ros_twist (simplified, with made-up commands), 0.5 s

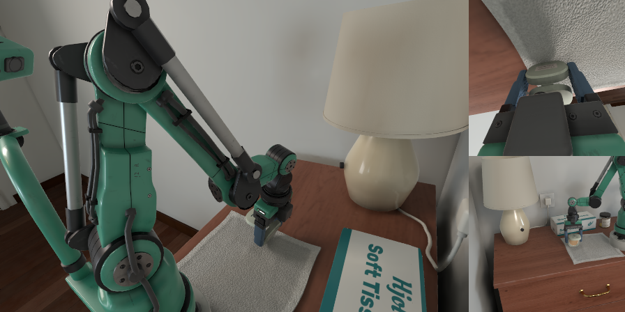R 245 -44 42, 3 20 -98, -99 13 0, 57. Camera -71 -238 406, 69 57 -45, 58 -81 -13

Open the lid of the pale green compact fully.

twist: {linear: {x: -0.002, y: -0.021, z: -0.030}, angular: {x: 0.73, y: -0.08, z: -0.01}}
gripper: {position: 0.054}
